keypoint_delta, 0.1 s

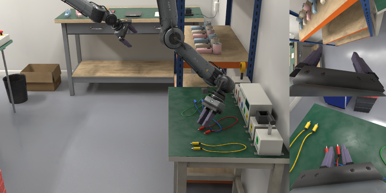R 253 800 1409, -52 78 -34, -54 0 84, 25. L -91 576 2077, 57 71 42, -33 66 -68, 94. Base. Camera 833, -1 42 91, 100 2 0

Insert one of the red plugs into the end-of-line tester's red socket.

R500513501501501499501501499 L500500500 B500500500
